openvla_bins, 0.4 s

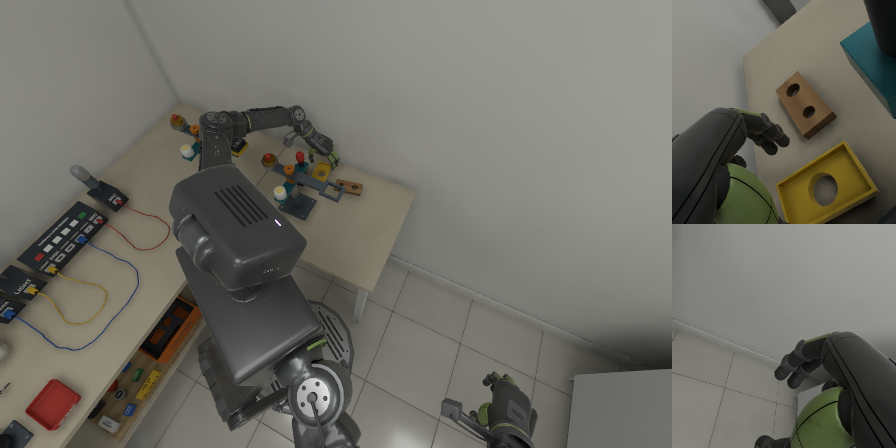R 299 357 615, 1 48 88, 66 -66 35, 53, tips 15 13 124, 24 81 125, 6 81 125, -10 40 66, -21 39 60. L -53 -244 1219, 2 48 88, -94 -30 18, 78, tips 15 0 124, 24 -93 125, 7 -93 125, -10 -40 66, -22 -39 59. Base. Camera 1017, -1 -48 -88

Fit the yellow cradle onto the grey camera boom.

128 128 128 128 128 128 143 128 128 128 128 128 128 128 128 128 128 128 128 128 128 128 127 134 144 127 127 129 172 128 122 128 128 133 128 128 132 128 128 128 128 128 128 128 128 128 128
